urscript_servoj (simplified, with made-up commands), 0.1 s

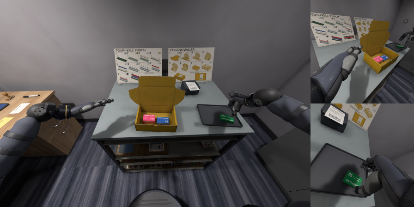R joints 44 79 -47 104 55 -63 49, 531 -471 949, 0 0 -100, 94 -35 0, 60, tips 15 9 125, 21 84 126, 4 84 125, -13 85 122, -28 87 109. L joints 10 58 -3 109 106 -62 4, 467 244 996, -17 -70 -70, -92 37 -15, 29, tips 56 -104 74, 27 -143 97, 4 -154 102, -17 -145 97, -40 -123 85. Torso joints 694. Base. Head -2 44. Camera 132 -3 1409, 72 -2 -69, -3 -100 0
right: servoj([0.7673, 1.3794, -0.8157, 1.8182, 0.9569, -1.1078, 0.8537])
right: rq_move(96)
right: set_thumb([0.015, 0.009, 0.125])
right: set_index([0.021, 0.084, 0.126])
right: set_middle([0.004, 0.084, 0.125])
right: set_ring([-0.013, 0.085, 0.122])
right: set_little([-0.028, 0.087, 0.109])
left: servoj([0.1758, 1.0087, -0.0492, 1.8977, 1.8452, -1.0806, 0.0658])
left: rq_move(178)
left: set_thumb([0.056, -0.104, 0.074])
left: set_index([0.027, -0.143, 0.097])
left: set_middle([0.004, -0.154, 0.102])
left: set_ring([-0.017, -0.145, 0.097])
left: set_little([-0.040, -0.123, 0.085])
set_torso([0.694])
set_base([0.000, 0.000, 0.0000])
set_head([-0.0341, 0.7681])

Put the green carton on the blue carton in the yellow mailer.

right: servoj([0.7602, 1.3777, -0.8190, 1.8162, 0.9503, -1.0991, 0.8580])
right: rq_move(95)
left: rq_move(179)
left: set_thumb([0.055, -0.104, 0.074])
left: set_middle([0.004, -0.153, 0.102])
set_base([0.000, 0.000, -0.0002])
